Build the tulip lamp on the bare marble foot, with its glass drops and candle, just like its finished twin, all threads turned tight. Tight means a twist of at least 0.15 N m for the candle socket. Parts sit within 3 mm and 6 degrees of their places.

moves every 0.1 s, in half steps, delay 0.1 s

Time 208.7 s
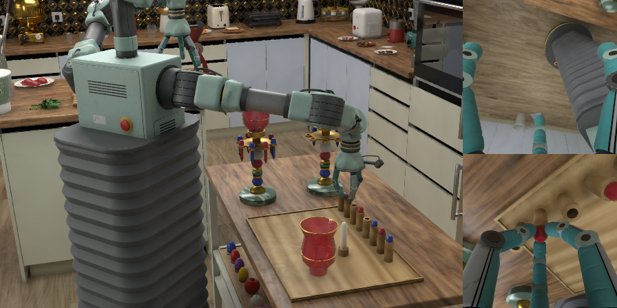C519 R583696694500600500420500440015t500486648i514508648m486508647e553609635 L449605794500600500583500444142t500582647i571459647m429459647e382562808

Rt500507495i488493493m511493493
Rt500510495i486492492m514493492
hold
R497492501m513494494
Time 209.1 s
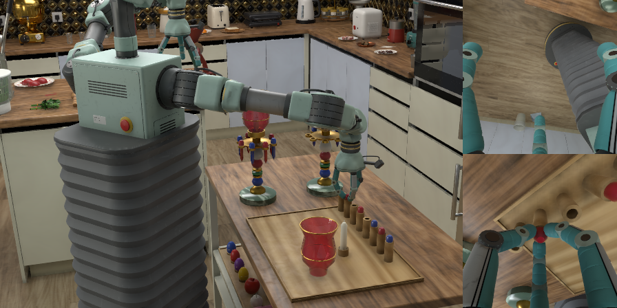C519 R583696694499600500420499440013t500486646i513507647m487507646e553609635 L449605794500600500583500444142t500582647i571459647m429459647e382562808

R497484501
R497466501
R496448498
R496424498
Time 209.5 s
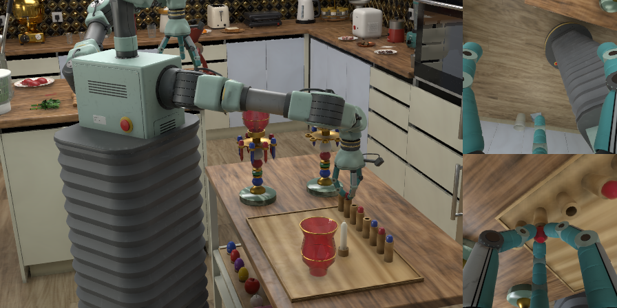C519 R583693694500600500420499440013t500487646i513507647m487507646e553609635 L449605794500600500583500444142t500582647i571459647m429459647e382562808

R496406498
R486394506500498500500
R468392516500494500500
R447394532500492500500
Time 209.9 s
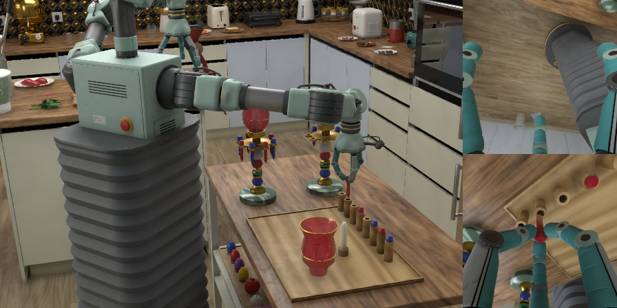C519 R582678694500600500420500440013t500487646i513507647m487507646e553605632 L449605794500600500583500444142t500582647i571459647m429459647e382562808

R431400546500490500500
R424406561500490500500
R420412573500488500500
R424418583500488500500e522478573 Le504502500
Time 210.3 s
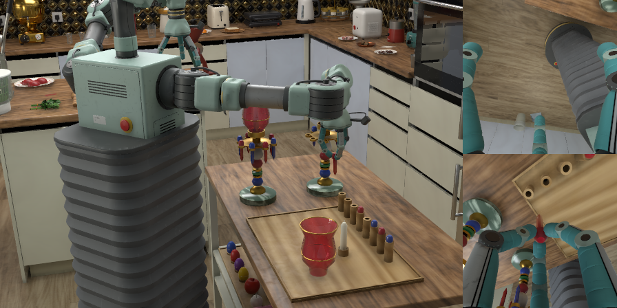C519 R572662702500600500424500435013t500487646i513507647m487507646e553602633 L449605794500600500583500444142t500582647i571459647m429459647e382562808

R430422593500488500500e523474589
R440428600500490500500i486494493m513494493e522468606
R449432609500490500500e519474616
R460438614500490500500e513472624
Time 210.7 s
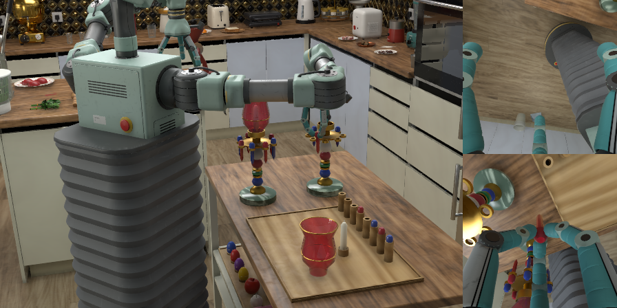C519 R561649718500600500428500430013t500487646i513507647m487507646e557598645 L449605794500600500583500444142t500582647i571459647m429459647e382562808

R472444622500488500500
R486454624500488500500
R499464626500488500500
R508480611500490500500
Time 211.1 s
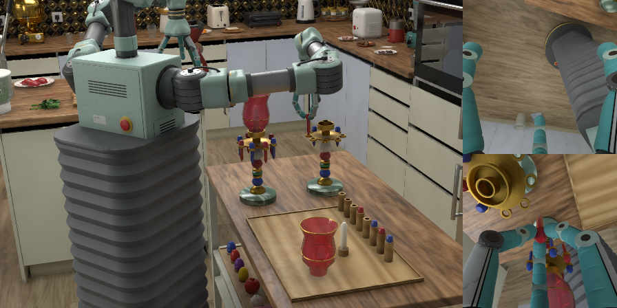C519 R557641739500600500433500426013t500487646i513507647m487507646e558593666 L449605794500600500583500444142t500582647i571459647m429459647e382562808

R513500588
R511516554502496501500
R505528527
R501528507503498499500
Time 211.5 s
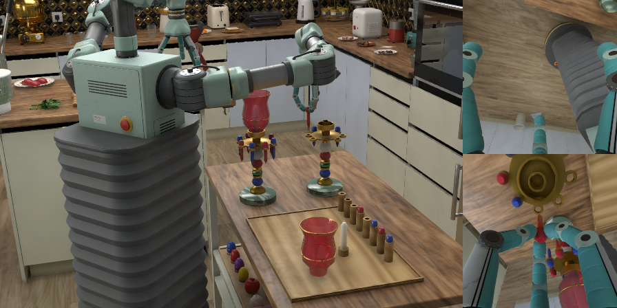C519 R559641753499600499436499423013t500487646i513507647m487507646e556591683 L449605795500600500583500444142t500582647i571459647m429459647e382562808

hold
hold
hold
hold
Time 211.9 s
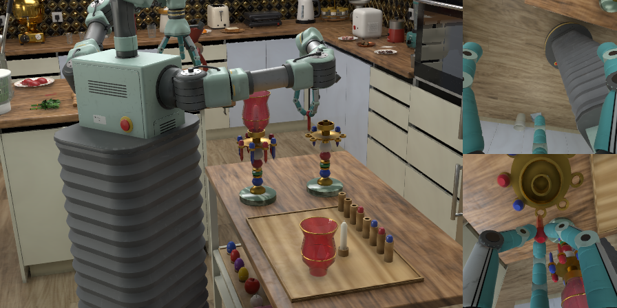C519 R560644754500600500437500423013t500487646i513507647m487507646e556593683 L449605794500600500583500444142t500582647i571459647m429459647e382562808

hold
hold
R497498496
R495498496
hold
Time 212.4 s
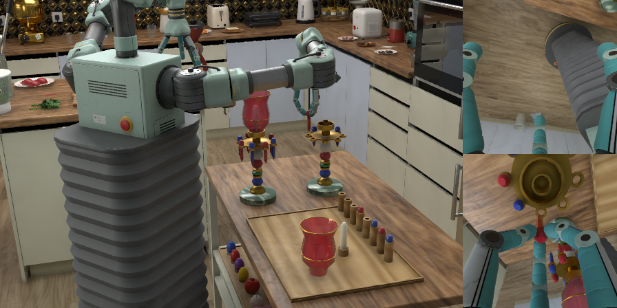C519 R559644754500600500437500423013t500487646i513507647m487507646e556593683 L449605794500600500583500444142t500582647i571459647m429459647e382562808

hold
hold
R496508498
R496522498t500508497m514494493
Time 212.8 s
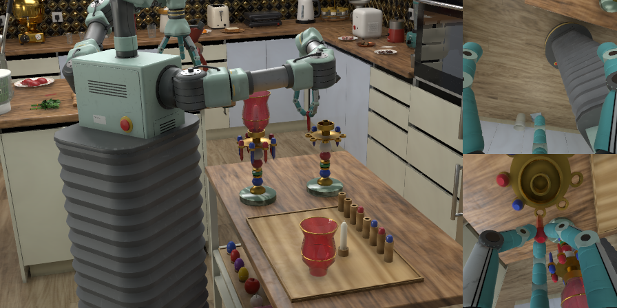C519 R559645754500600500437500423013t500487646i513507647m487507646e556593683 L449605794500600500583500444142t500582647i571459647m429459647e382562808

R496542498
R498556499
R498564499
R498562499
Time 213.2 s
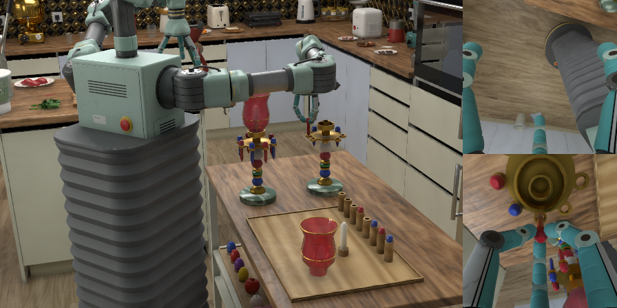C519 R559652754500600500437500423013t500487646i513507647m487507646e557597683 L449605794500600500583500444142t500582647i571459647m429459647e382562808

R496548498
R496534498
R496516498
hold
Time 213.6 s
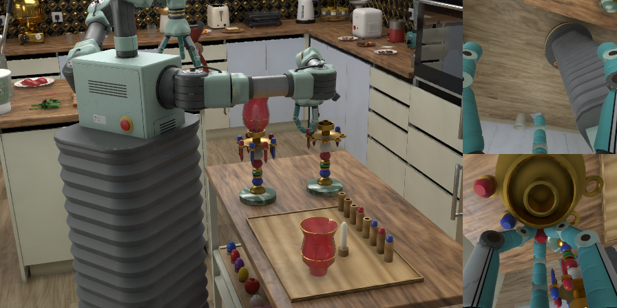C519 R559661754500600500437500423013t500487646i513507647m487507646e557602682 L449605794500600500583500444142t500582647i571459647m429459647e382562808

hold
hold
Rt500504498i493497497m507497497
R498494499t500499500i499500500m501500500
R498490499t500498500i501501500m499501500
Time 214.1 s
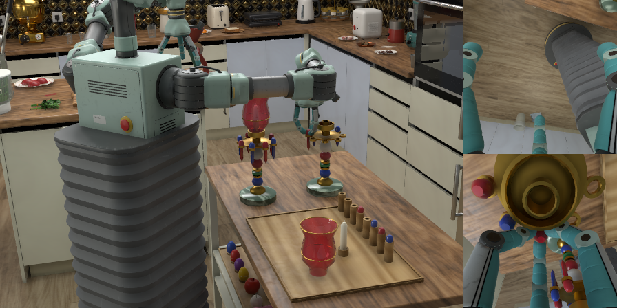C519 R559661754500600500437500423014t500486647i514507647m486508647e557603682 L449605794500600500583500444142t500582647i571459647m429459647e382562808

R496480498t500497500i502501500m498501500
R495460496498498499500t500497499i503502499m497502499
R495438491498496499500t500495500i503502500m496502500
R492430476500492500500i502502500m498501500
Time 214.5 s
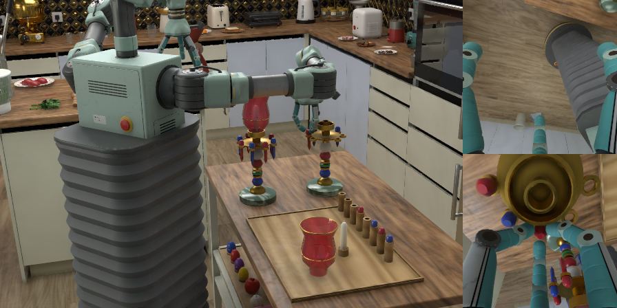C519 R559657753500600500437500422020t500483646i516509647m484509646e557601682 L449605794500600500583500444142t500582647i571459647m429459647e382562808

R487438454500490500500i501501500m499501500
R486460420500486500500
R488484392500484500500
R494508370500482500500
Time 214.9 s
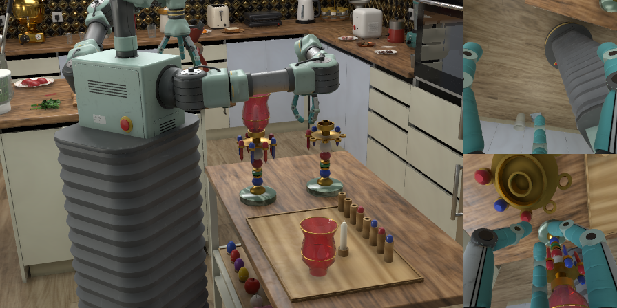C519 R558648745500600500442500419025t500480647i518510647m482510647e558595676 L449605794500600500583500444142t500582647i571459647m429459647e382562808

R499526364500480500500
R508540364499480502500
R517546368499480502500
R527550371499480502500
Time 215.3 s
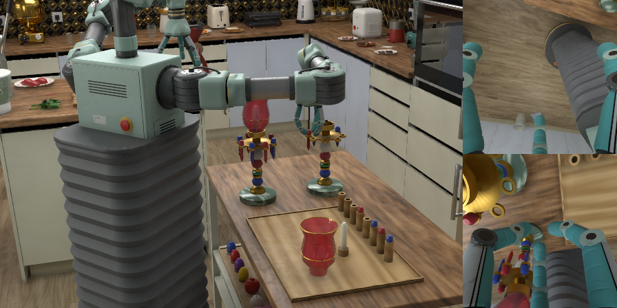C519 R558653722500600500452500412025t500480647i518510647m482510647e558597654 L449605794500600500583500444142t500582647i571459647m429459647e382562808

R532552373500480500500
R541554378498480499500
R547556380498480499500
R556556385498480499500
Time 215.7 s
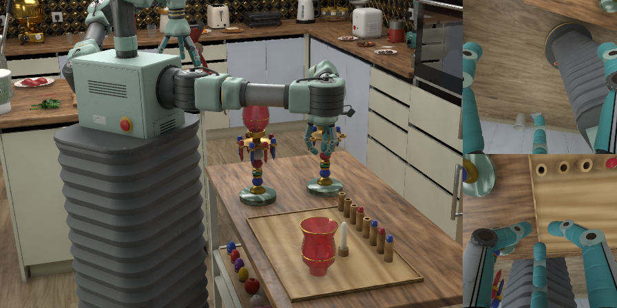C519 R565662701500600500462500407025t500480647i518510647m482510647e553600633 L449605794500600500583500444142t500582647i571459647m429459647e382562808

R563558388500480500500
R569560395500480500500
R572564402501480498500
R573570413501480498500
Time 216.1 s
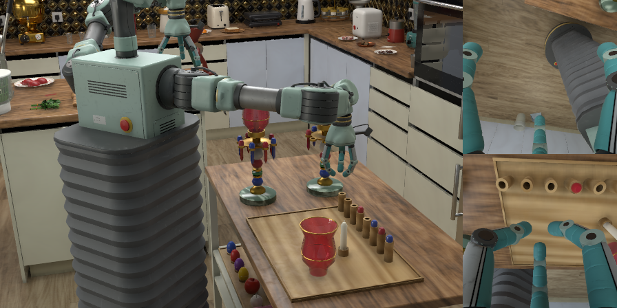C519 R576673683499600500474500404025t500480647i518510647m482510647e548601620 L449605794500600500583500444142t500582647i571459647m429459647e382562808

R569576427501482498500
R551580449500486500500
R530580470498490499500
R512568490499494497500
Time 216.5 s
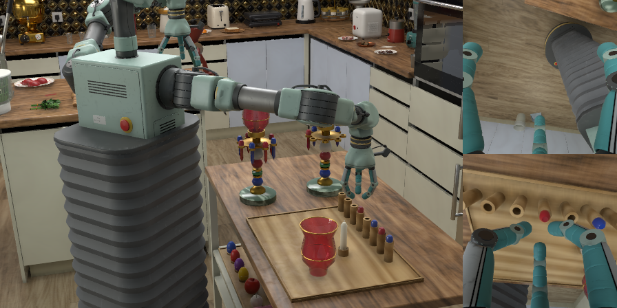C519 R587686671499600500483500401025t500480647i518510647m482510647e546602618 L449605794500600500583500444142t500582647i571459647m429459647e382563808

R501554498
R498530499
hold
hold
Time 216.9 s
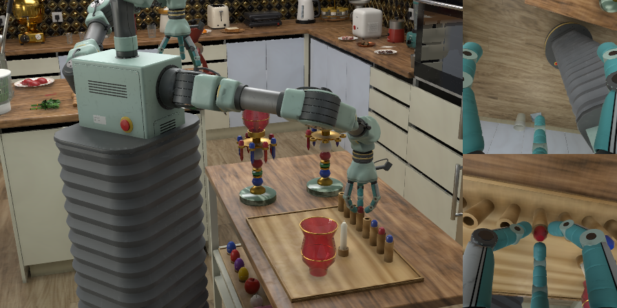C519 R588696670500600500485500401025t500480647i518510647m482510647e548604621 L449605794500600500583500444142t500582647i571459647m429459647e382563808

hold
hold
hold
hold
R497496501
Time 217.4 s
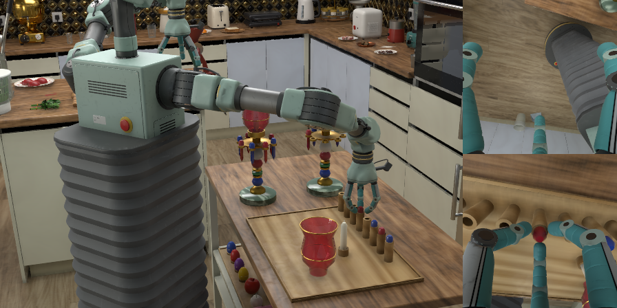C519 R588696670500600500485500401025t500480647i518510647m482510647e548604621 L449605794500600500583500444142t500582647i571459647m429459647e382562808

hold
R497496501
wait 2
Rt500505500i495497500m504498500
R498498499
Rt500505500i495497500m504498500
Rt500505500i495497500m504497500
